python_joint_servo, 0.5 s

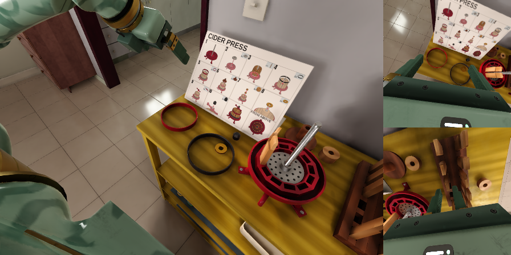R joints 92 38 -79 76 -135 116 7, 585 -261 962, 0 1 -100, -16 -99 -1, 26. L joints 101 80 -65 134 -135 103 21, 456 329 1131, 63 0 -77, -1 -100 0, 110. Torso joints 299. Base. Camera 147 44 1332, 55 37 -75, 55 -83 0
right.servo_j([1.601, 0.667, -1.384, 1.320, -2.355, 2.017, 0.130])
right.gripper.move(0.026)
left.servo_j([1.758, 1.391, -1.143, 2.343, -2.360, 1.797, 0.373])
left.gripper.move(0.110)
torso.move(0.299)
base.move(0.000, 0.000, 0.000)

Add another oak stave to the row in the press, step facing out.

right.servo_j([1.596, 0.666, -1.384, 1.320, -2.356, 2.010, 0.134])
